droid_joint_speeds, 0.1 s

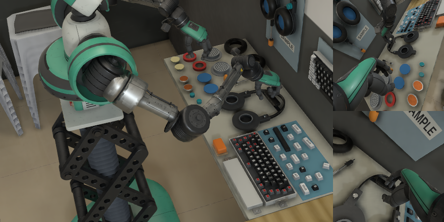R joints 50 25 -55 81 25 -66 44, 601 -94 42, 1 1 -100, 100 5 1, 27, tips 15 25 124, 23 67 125, 7 67 125, -10 40 66, -22 39 59. L joints 46 60 -54 129 52 -65 28, 414 123 132, 0 1 -100, -82 57 0, 26, tips 15 -26 125, 24 -68 125, 6 -67 125, -10 -40 66, -21 -40 59. Torso joints 327. Base. Camera -58 -1369 1249, 16 73 -66, 95 -29 -9

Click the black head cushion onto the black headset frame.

[-0.04, 0.01, -0.01, 0.00, -0.02, 0.04, 0.01, 0.72, 0.000, 0.000, 0.000, 0.000, 0.000, 0.000, 0.000, 0.000, 0.000, 0.000, 0.000, 0.000, 0.000, 0.000, 0.000, 0.00, -0.01, 0.00, -0.01, 0.00, 0.00, 0.00, 0.73, 0.000, 0.000, 0.000, 0.000, 0.000, 0.000, 0.000, 0.000, 0.000, 0.000, 0.000, 0.000, 0.000, 0.000, 0.000, -0.001, 0.000, 0.000, 0.00]
